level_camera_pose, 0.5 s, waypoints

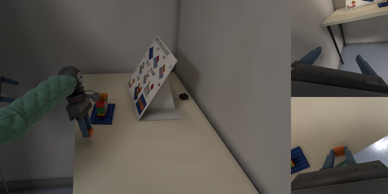R -192 642 1148, 27 96 -5, -19 0 -98, 31. L -623 699 1631, 84 37 40, 22 44 -87, 110. Base. Camera 1471, 1 40 92, 100 -3 0
R452660537527596495481500402031 L344675658584537540522544413110 B500500500

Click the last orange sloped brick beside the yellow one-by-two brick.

R453641543525596510537500407021
